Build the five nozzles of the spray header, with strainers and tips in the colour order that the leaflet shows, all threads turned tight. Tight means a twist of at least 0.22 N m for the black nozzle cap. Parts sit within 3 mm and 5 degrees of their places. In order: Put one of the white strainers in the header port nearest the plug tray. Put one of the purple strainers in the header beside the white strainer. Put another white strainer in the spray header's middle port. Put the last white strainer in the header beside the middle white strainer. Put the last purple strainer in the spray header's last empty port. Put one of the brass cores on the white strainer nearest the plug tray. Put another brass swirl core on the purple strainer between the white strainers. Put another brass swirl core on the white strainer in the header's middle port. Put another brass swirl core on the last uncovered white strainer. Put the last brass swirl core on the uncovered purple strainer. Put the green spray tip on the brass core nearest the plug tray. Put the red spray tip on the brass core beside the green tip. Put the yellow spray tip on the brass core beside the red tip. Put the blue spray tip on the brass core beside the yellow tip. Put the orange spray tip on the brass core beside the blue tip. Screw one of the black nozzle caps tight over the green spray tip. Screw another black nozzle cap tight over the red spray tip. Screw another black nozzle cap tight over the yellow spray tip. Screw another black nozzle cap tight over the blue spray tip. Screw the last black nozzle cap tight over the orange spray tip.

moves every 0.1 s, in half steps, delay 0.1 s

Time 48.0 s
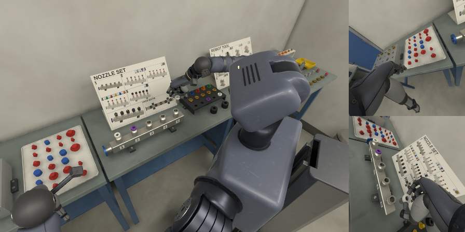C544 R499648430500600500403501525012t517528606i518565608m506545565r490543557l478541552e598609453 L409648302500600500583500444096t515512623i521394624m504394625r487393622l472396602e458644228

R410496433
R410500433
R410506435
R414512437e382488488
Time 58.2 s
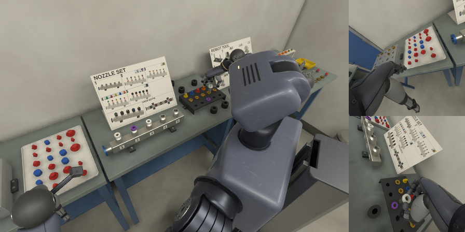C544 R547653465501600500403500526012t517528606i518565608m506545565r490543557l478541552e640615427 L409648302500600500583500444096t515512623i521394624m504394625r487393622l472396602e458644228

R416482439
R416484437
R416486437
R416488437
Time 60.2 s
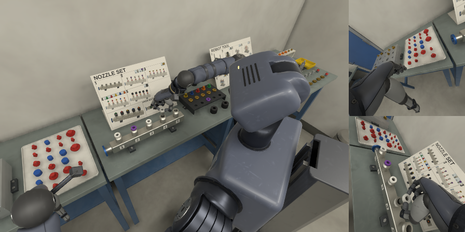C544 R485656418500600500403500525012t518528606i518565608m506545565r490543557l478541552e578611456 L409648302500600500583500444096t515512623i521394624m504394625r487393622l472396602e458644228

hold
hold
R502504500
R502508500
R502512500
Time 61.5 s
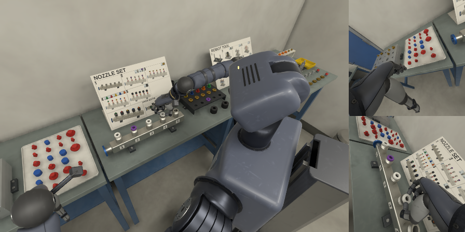C544 R485664418500600500403500525012t517528606i518565607m506545565r489543557l478542552e578614456 L409648302500600500583500444096t515512623i521394624m504394625r487393622l472396602e458644228

R502508500
hold
hold
hold
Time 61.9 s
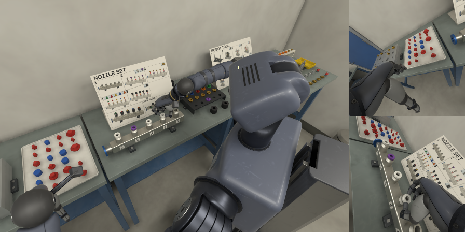C544 R485665418500600500403500525012t517528606i518565607m506545565r489543557l478542552e578615456 L409648302500600500583500444096t515512623i521394624m504394625r487393622l472396602e458644228

hold
R500502500500502500500t500501500i501496499
Ri500499500
R500500500500502500500t500499500i500501500
Rt500497500i500502500
R500502500t500496501i500503500
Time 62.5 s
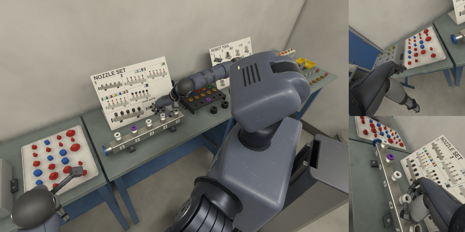C544 R486665418500600500403500526013t517527607i518566608m506545565r489543557l478542552e578615456 L409648302500600500583500444096t515512623i521394624m504394625r487393622l472396602e458644228

R500500500t499495501i499504500
R500496500t499496499i498507500m500499504r500500502l500500502
R500490500m500499507r501497504l501498505
R500480500t500499499m500499507r500499504l500499504
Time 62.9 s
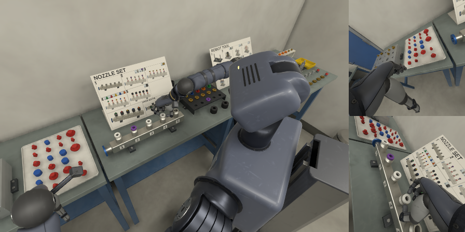C544 R486664418500600500403500526022t516521606i517572607m506544568r490542559l478541554e578615456 L409648302500600500583500444096t515512623i521394624m504394625r487393622l472396602e458644228

R502472502m500500505
R516468511m500500503r500500502l500500502
R535470527i500499500r500500502
R559478544
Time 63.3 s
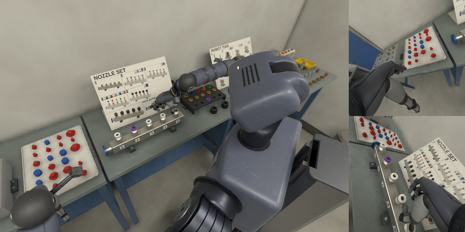C544 R489658421500600500403500526022t516521606i517573607m506543574r490541562l478540558e583613456 L409648302500600500583500444096t515512623i521394624m504394625r487393622l472396602e458644228

R576486558r500500502l501500501
R584494563r500500502
R584500563
R582504561r500500502l500499501
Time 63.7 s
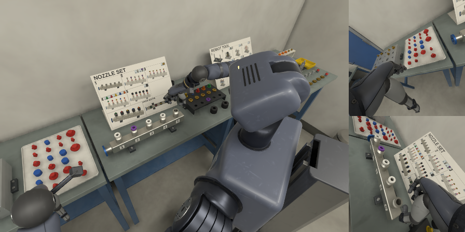C544 R506656434500600500403499526022t516521606i517572607m506543574r490541565l479540559e607613450 L409648302500600500583500444096t515512623i521394624m504394625r487393622l472396602e458644228

R582508563r500499501
R582510563r500499501
R582512563
R582516563500498498500e570504446 Le500500500
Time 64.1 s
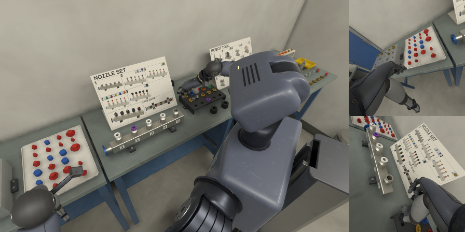C544 R523658447499600500403499526022t516521606i517572607m506543574r490540566l478539559e627613440 L409648302500600500583500444096t515512623i521394624m504394625r487393622l472396602e458644228

R582520563e560508448
R580524561
R580530559500500500500
R576536560
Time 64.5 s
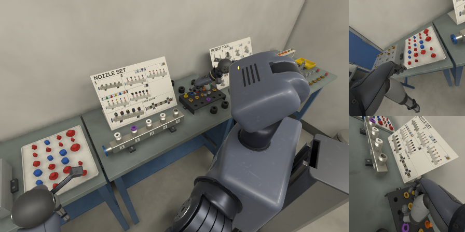C544 R540664461500600500403500525022t516521606i517572607m506543574r490540566l478539559e639614429 L409648302500600500583500444096t515512623i521394624m504394625r487393622l472396602e458644228

R572544556
R555550542
R535552527e506506492 Le500498500
R516546511e500508498
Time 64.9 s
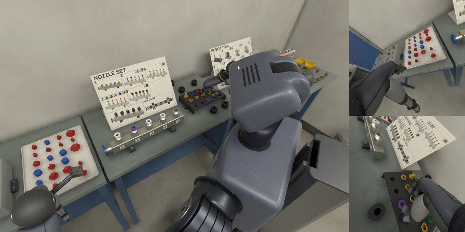C544 R552674470500600500403500525022t516521606i517572607m506543574r490540566l478539559e642614425 L409648302500600500583500444096t515512623i521394624m504394625r487393622l472396602e458644228

R504536504
R500526500
R500520498
R500514500
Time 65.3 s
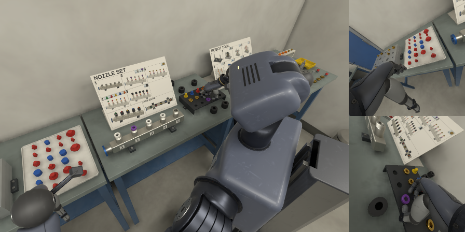C544 R553680470500600500403500525022t516521606i517572607m506543574r490540566l478539559e642614425 L409648302500600500583500444096t515512623i521394624m504394625r487393622l472396602e458644228

R500508500
R500504500
hold
Ri500501501
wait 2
Rt501505500i501496501
R500502500500502500500
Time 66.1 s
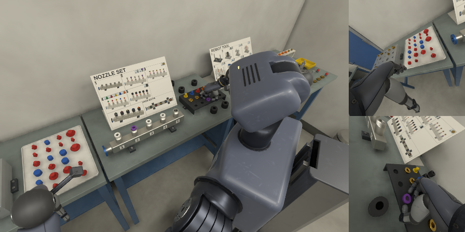C544 R553681471500600500403500525022t516521606i517572607m506543574r490540566l478539559e642614426 L409648302500600500583500444096t515512623i521394624m504394625r487393622l472396602e458644228

Ri500496501
Rt500502500i500495500
Rt500502500i500495500
hold
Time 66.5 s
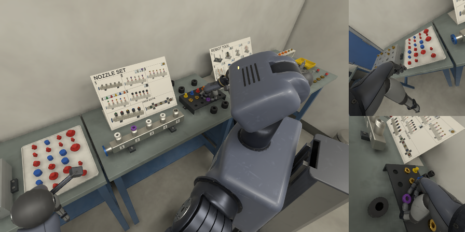C544 R552681471499600500403499526014t517526606i517566607m506543574r490540566l478539559e642614425 L409648302500600500583500444096t515512623i521394624m504394625r487393622l472396602e458644228

Rt500498500i500500501
Rt500501499i500498499m500500499r500500499l501500499
Rt500502499m500500497r500500497l501500497
Rt500504499i500497499
R500496500i500496499m500500497r500500497
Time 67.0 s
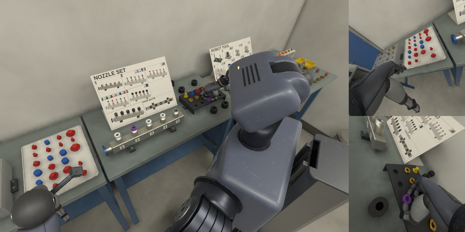C544 R553681471500600500403500526012t517527606i518565607m506544572r490540564l479539558e642614425 L409648302500600500583500444096t515512623i521394624m504394625r487393622l472396602e458644228

R500488500m500500497r500500497l501500498
R500476500t500503499m500500497l501501498
R500466500m500500497r500500497l500501498
R500460500
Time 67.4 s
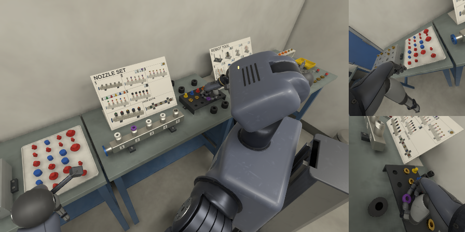C544 R553678471500600500403500526012t517528606i518565607m506544568r490540561l479540555e642614425 L409648302500600500583500444096t515512623i521394624m504394625r487393622l472396602e458644228

R498452498i501495499m500500497r500501498l500500498
R486440488
R469432475
R449436460i501495498m500501499r500501499l500501499e485502519
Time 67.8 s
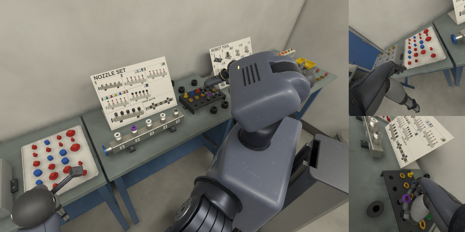C544 R551667469500600500403500526011t517528606i518565608m506544565r490541559l479540553e642613424 L409648302500600500583500444096t515512623i521394624m504394625r487393622l472396602e458644228

R432444448e473504531
R424454440e463502541
R422464436r499501499
R420472435498498500500
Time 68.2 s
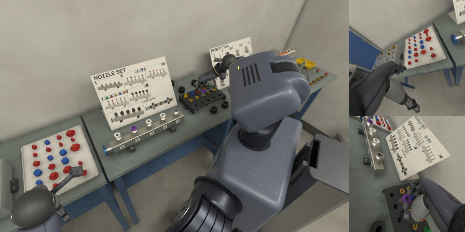C544 R537655457500600500403500526012t517528606i518565608m506545564r490541558l478541552e635614432 L409648302500600500583500444096t515512623i521394624m504394625r487393622l472396602e458644228

R418476435
R416480435
R416484433
R418490433
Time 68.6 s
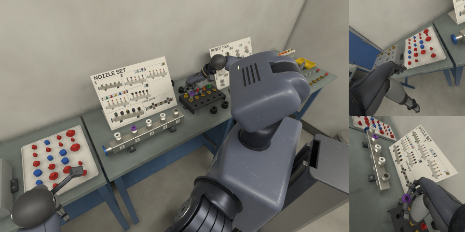C544 R519650443500600500403500525012t517528606i518565608m506545564r489542557l478541552e620613444 L409648302500600500583500444096t515512623i521394624m504394625r487393622l472396602e458644228

R420498435
R434508446e417494533
R453518461
R477522481
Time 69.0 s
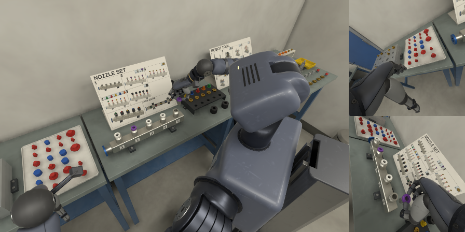C544 R504651431500600500403500525012t517528606i518565608m506545564r489542557l478541552e602612452 L409648302500600500583500444096t515512623i521394624m504394625r487393622l472396602e458644228

R494524492
R502518500
R502512500
R500506500
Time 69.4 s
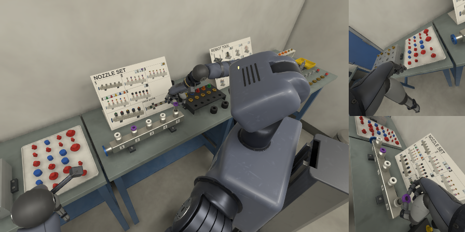C544 R502655429500600500403500525012t517528606i518565608m506545564r489542557l478541552e601613452 L409648302500600500583500444096t515512623i521394624m504394625r487393622l472396602e458644228

hold
hold
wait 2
R500504502
R500508504
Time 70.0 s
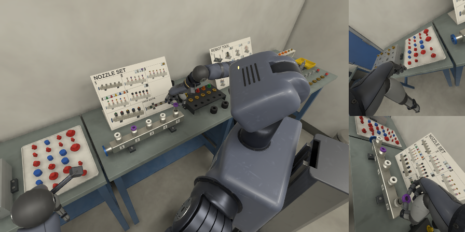C544 R502656429500600500403500525012t517528606i518565608m506545564r489542557l478541552e601613452 L409648302500600500583500444096t515512623i521394624m504394625r487393622l472396602e458644228

R500510504
R500512502
R500514500
R500516500
